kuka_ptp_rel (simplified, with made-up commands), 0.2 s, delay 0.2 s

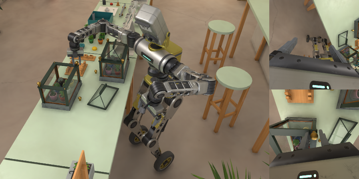R joints 85 81 -81 100 -90 95 139, 392 -440 204, 0 0 -100, -87 50 0, 33. L joints -34 118 49 83 -54 99 -163, 419 375 382, 0 -26 -97, 0 -97 26, 110. Torso joints 398. Base. Camera 1031 1019 1315, -48 -58 -66, -79 61 4

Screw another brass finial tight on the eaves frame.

R: PTP_REL {A1 -0.85, A2 -0.04, A3 0.98, A4 -0.05, A5 -0.06, A6 0.16, A7 -22.47}
